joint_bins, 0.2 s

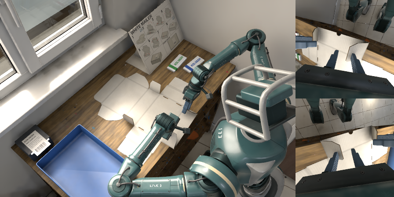R joints 111 49 -113 126 -73 54 -118, 351 -92 71, -3 41 -91, -11 91 41, 40. L joints 80 44 -79 131 85 -73 93, 335 48 71, 6 -41 -91, -10 91 -41, 40. Torso joints 264. Base. Camera 16 599 1185, 38 -45 -81, -76 -65 0

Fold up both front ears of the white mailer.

143 135 132 121 140 158 118 94 145 136 135 126 152 105 120 92 128 128 128 128
